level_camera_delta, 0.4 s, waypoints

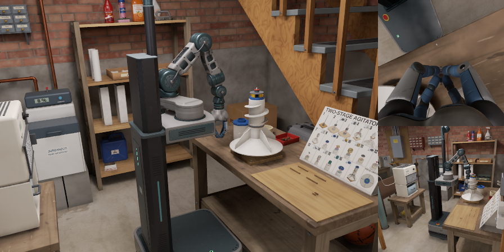R 148 648 1788, 0 100 0, 71 0 71, 13, tips 0 -16 157, 17 0 156, 0 16 157, -16 0 156. Base. Camera 712, -1 31 95, 100 5 0

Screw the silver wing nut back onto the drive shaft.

R525410479499490500487t500510495i485500492m500484491r514500492 B500500500
